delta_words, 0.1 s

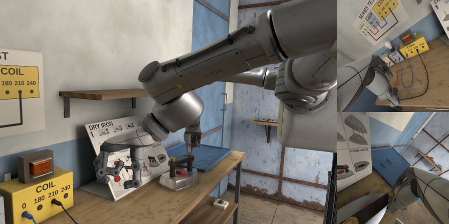R 104 327 1075, 0 100 0, 29 0 96, 8, tips 17 34 122, 19 68 123, 7 48 73, -11 45 64. L -110 239 537, -16 99 -4, 98 16 -12, 19, tips 16 -26 122, 17 -75 123, 6 -47 80, -11 -43 71. Base. Camera 448, 0 13 99, 100 -3 0

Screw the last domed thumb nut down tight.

R left 1 down 1 near 1 tipaway 0 close 8t500504499i500495498m500500499r500500500 L right 0 open 1t499500500i499500500m500500500r500500500 B500500500
